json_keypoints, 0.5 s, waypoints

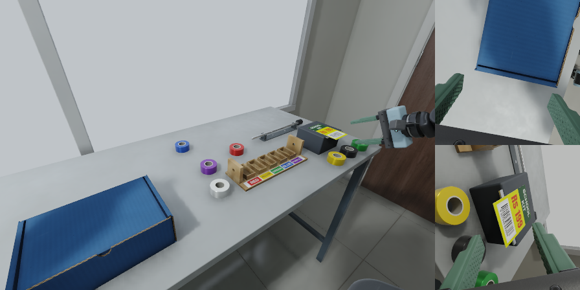R 452 -761 916, 86 -2 -50, 50 -2 86, 58. L 599 125 991, 0 -21 -98, -100 -3 0, 100. Base. Head -34 30. Camera 228 -51 1202, 72 -48 -50, -56 -83 0
{"right": {"points": [348.4, -758.2, 976.0, 432.7, -760.4, 882.2, 471.7, -761.9, 949.4]}, "left": {"points": [598.2, 150.2, 1108.4, 538.8, 123.3, 991.2, 658.4, 126.6, 990.8]}, "base": [0.0, 0.0, 0.000], "head": [-0.594, 0.522]}

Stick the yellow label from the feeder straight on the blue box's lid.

{"right": {"points": [347.4, -767.2, 972.8, 432.5, -769.9, 879.7, 470.8, -771.3, 947.2]}, "left": {"points": [598.3, 150.6, 1108.2, 538.8, 123.7, 991.1, 658.4, 127.1, 990.7]}, "base": [0.2, -0.1, 0.000]}
